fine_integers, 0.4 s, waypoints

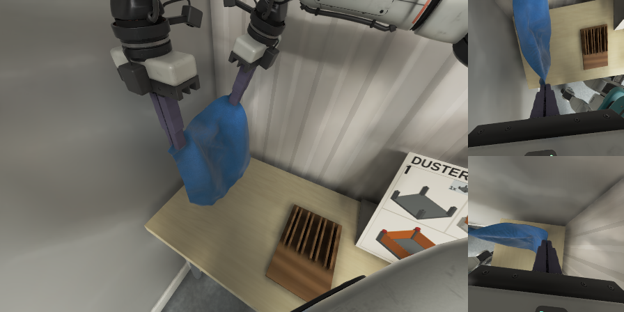R 586 -212 340, 31 22 -93, 58 -81 0, 2. L 465 -36 341, 2 -3 -100, -82 -58 0, 2. Base. Head -22 44. Camera 146 -31 587, 67 -27 -70, -38 -93 0
58647,-21209,34031,-28322,-9082,-5538,190,46536,-3581,34130,27762,-14330,461,190,0,0,0,-3845,7691

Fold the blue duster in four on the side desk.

58644,-21208,34034,-28313,-9103,-5537,0,46536,-3578,34133,27772,-14309,462,0,-1,-3,-3,-3865,7691
